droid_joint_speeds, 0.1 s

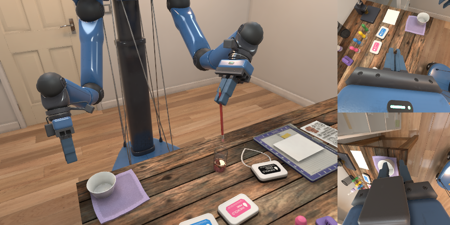R joints 26 25 102 11 -103 61, 593 -421 108, 43 -1 -90, -89 -13 -43, 32. L joints -5 50 76 38 -96 119, 729 20 255, 32 -65 -70, -95 -25 -20, 6. Torso joints 601. Camera 1212 -363 558, -80 35 -49, 42 91 -4

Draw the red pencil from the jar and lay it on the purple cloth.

[0.00, 0.01, -0.03, 0.00, 0.02, 0.00, 0.66, -0.31, -0.08, 0.05, -0.37, 0.13, -0.81, 1.00, 0.001]
